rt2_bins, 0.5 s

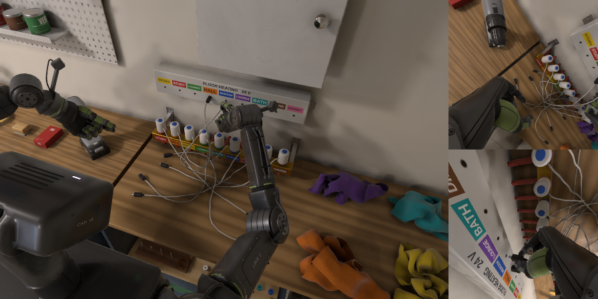R 706 -37 244, 71 70 -5, 0 -7 -100, 2, tips 16 34 125, 16 57 126, 7 45 62, -10 43 56, -22 42 51. L 441 220 298, 24 -86 -44, -37 -50 78, 16, tips 15 -25 125, 15 -68 125, 7 -44 74, -10 -40 66, -21 -39 59. Base. Camera -59 -299 875, 66 22 -72, 33 -94 1

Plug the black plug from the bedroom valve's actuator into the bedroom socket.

0 136 127 127 128 133 131 255 129 128 128 128 128 128 128 128 128 128 128 128 128 128 128 128 128 128 128 128 128 213 128 128 128 128 128 128 128 128 128 128 128 128 128 128 128 128 128 128
